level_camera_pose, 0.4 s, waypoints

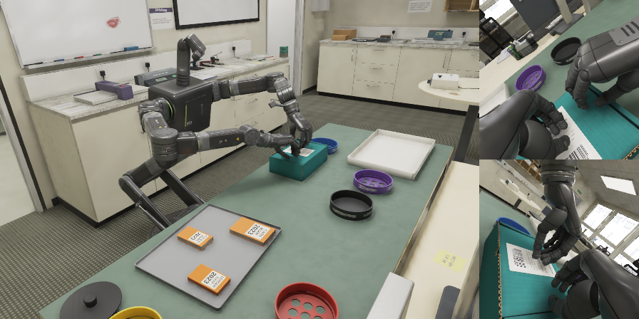R 186 561 1199, 45 88 17, 83 -48 30, 11, tips 16 35 123, 21 61 126, 4 61 125, -12 62 121, -28 64 109. L 225 552 1264, -9 99 -7, -65 0 76, 8, tips 15 -36 124, 21 -59 125, 4 -58 126, -13 -58 122, -27 -61 109. Base. Camera 654, -1 43 90, 100 3 0
R547640550545588517583452530011t500500500i500500500m500500500r500500500l500500500 L556638566491599493435500576008t500500500i500500500m500500500r500500500l500500500 B500500500

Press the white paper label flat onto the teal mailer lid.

R547643550544588517583453530026t496486503 L561641558491599492435500576007 B500501500
